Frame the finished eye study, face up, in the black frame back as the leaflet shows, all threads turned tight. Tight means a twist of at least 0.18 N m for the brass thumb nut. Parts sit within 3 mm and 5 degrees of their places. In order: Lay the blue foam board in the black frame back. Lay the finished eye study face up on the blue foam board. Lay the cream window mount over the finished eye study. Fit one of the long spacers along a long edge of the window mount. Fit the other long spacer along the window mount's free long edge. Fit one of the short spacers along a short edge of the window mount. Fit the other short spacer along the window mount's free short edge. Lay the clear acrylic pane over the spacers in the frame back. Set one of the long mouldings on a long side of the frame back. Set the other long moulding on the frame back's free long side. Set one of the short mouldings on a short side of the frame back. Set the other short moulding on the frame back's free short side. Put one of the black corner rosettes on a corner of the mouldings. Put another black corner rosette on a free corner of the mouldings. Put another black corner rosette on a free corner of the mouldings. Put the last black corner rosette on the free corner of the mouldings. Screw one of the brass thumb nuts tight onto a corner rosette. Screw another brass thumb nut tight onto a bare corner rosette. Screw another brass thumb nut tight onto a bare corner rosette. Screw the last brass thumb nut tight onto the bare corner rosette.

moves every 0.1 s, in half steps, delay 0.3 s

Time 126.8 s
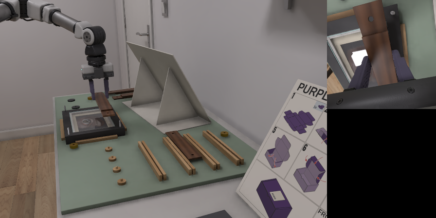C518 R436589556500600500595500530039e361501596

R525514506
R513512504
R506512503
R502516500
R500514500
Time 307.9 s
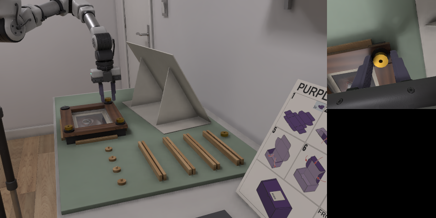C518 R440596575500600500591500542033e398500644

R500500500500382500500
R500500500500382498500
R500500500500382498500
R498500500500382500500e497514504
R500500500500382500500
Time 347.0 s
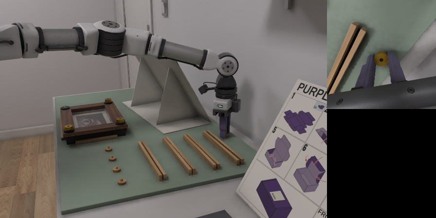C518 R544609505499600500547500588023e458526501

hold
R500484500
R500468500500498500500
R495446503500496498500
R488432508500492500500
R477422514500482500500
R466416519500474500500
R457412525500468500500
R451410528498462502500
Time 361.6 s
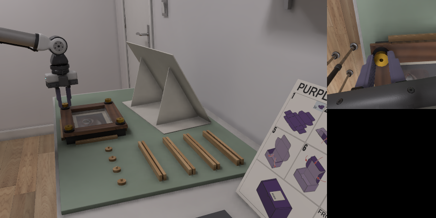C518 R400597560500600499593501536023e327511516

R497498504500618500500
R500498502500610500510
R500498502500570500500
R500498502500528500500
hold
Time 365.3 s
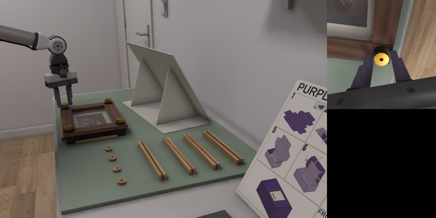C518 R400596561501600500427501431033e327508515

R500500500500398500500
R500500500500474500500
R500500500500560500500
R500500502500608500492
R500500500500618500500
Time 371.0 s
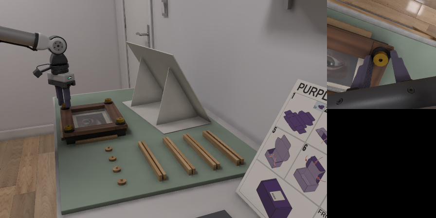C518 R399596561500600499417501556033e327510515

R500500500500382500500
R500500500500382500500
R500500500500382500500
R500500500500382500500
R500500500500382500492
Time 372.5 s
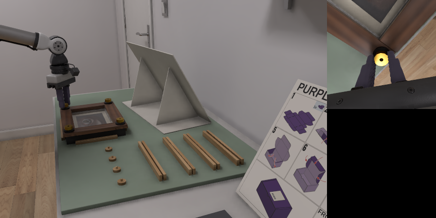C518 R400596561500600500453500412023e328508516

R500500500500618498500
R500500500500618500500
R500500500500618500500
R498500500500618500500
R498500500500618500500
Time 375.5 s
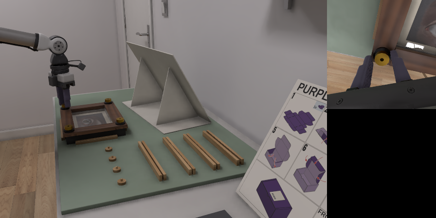C518 R400596561499600500577500436033e327512516

R500500500500382500500
R500500500500382500500e500502500
R500500500500382500500
R500500500500382500500
R500500500500382500500
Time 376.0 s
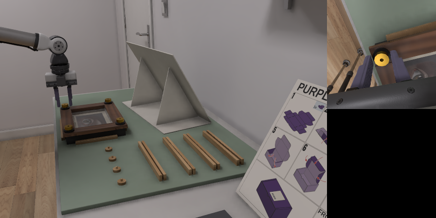C518 R400596561500600499594501535033e327511516

R500500500500382500500
R500500500500382500500e500502500
R500500500500382500500
R500500500500382500500
R500500500500382500500
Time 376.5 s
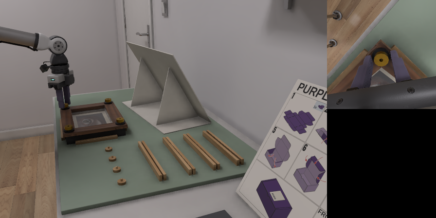C518 R399596561500600499517501599033e327510516

R500500500500382500500
R500500500500382500500e496500497
R500500500500382500500
R500500500500382500500
R500500500500382500500
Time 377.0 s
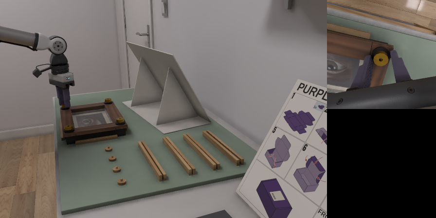C518 R399596561500600499424501564033e327510515

R500500500500382500500
R500500500500382500500
R500500500500382500500e500500500
R500500500500382500500
R500500500500382500500
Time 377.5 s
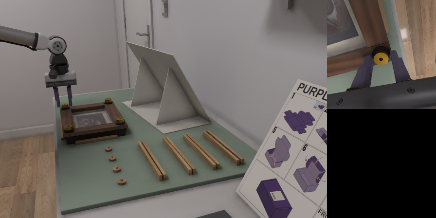C518 R399596561501600500406501466033e327509515

R500500500500382500492
R500500500500382500500
R500500500500398500500
R500500500500474500500
R500500500500560500492
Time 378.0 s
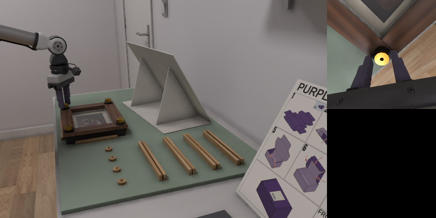C518 R399596561500600500481501402033e328508516

R500500502500608500500e496514499
R500500502500618500500
R500500502500618500500
R500500500500618500492
R500500500500618500500
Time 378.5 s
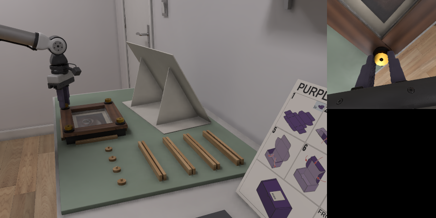C518 R400596561500600500463500407023e328508516

R500500500500618500500
R500500500500618500500
R500498500500620500500
R500498500500620500500
R498498500500618500500
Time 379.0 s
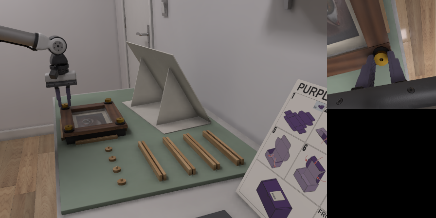C518 R400596561501600500401501485023e327509515

R498498500500618500500
R498498500500618500500
R498498500500618500500e494510497
R498498500500618500500
R498498500500618500500
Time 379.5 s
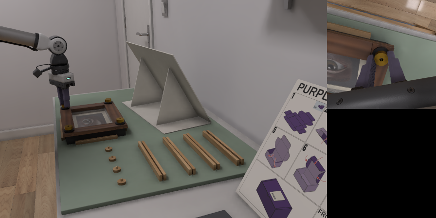C518 R400597561500600499438501578023e327510516

R498498502500618500500
R498498502500618500500
R498498502500620500500
R498498502500620500500
R498498502500618500500
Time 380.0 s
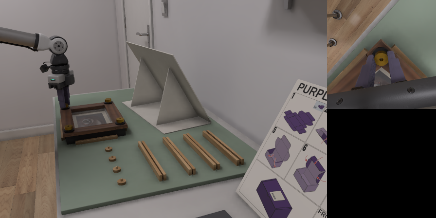C518 R400597561500600499536501593023e327511516

R498498502500618500500
R498498502500620500500
R498498502500622500500
R498498500500614500500
R498498500500574500492
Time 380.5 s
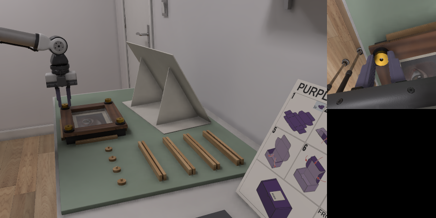C518 R400597561499600499599501517023e327511516

R498500500500532500500
R498500500500508500492
hold
hold
hold
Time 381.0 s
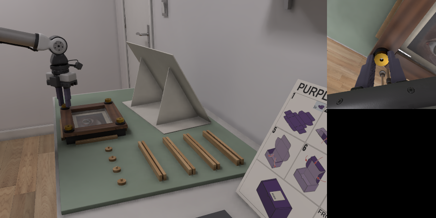C518 R400596561500600499589500454024e327511516

hold
R498500500500522500500
R498500500500544500500
R498500502502536502500
R498500502502518502500
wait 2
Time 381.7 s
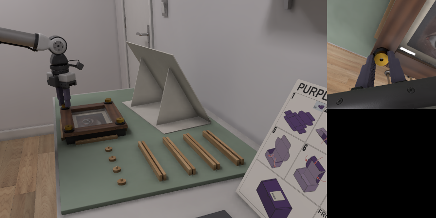C518 R400596561500600499581499441024e327512515

R498500500500502500512
hold
hold
hold
hold
hold
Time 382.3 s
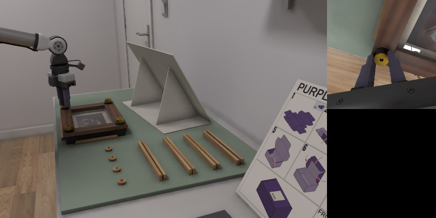C518 R400596561500600500576500435028e327511515

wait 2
R500486500
R500470500500500500534
R500448500
R500432500
R500416500e498464489
R500406500
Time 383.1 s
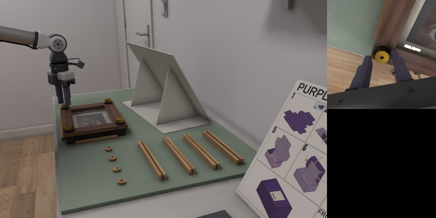C518 R399594561500600500576500435036e327510515

R500402500
R500406500
R500428500
R500454500
R500480500
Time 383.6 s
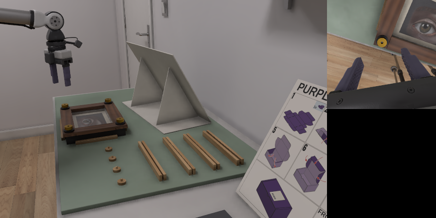C518 R399572561500600500576500435070e326500512

hold
hold
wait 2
R500500502
hold
hold
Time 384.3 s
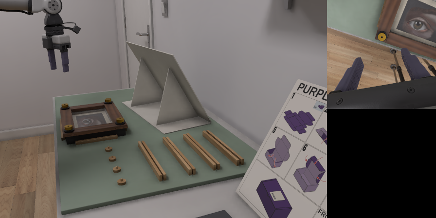C518 R399561561500600500576500435070e326495510

hold
hold
hold
hold
hold
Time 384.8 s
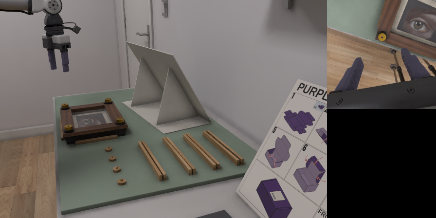C518 R399561561500600500576500435070e326495510

hold
hold
hold
hold
hold
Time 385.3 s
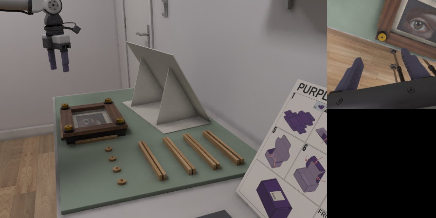C518 R399561561500600500576500435070e326495510

done
